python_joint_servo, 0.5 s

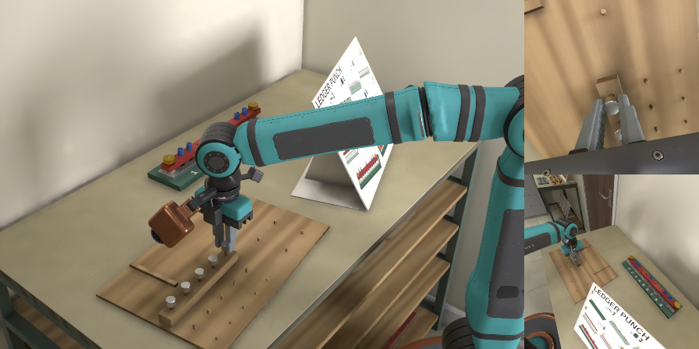R joints -32 -3 109 0 74 -62, 532 291 63, 0 0 -100, -100 -7 0, 17. Base. Camera -143 1001 878, 53 -65 -55, -78 -63 0
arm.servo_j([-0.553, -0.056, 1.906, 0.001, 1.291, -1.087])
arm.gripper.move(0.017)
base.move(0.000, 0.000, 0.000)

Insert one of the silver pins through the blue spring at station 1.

arm.servo_j([-0.453, -0.058, 1.785, 0.002, 1.414, -1.187])
arm.gripper.move(0.000)
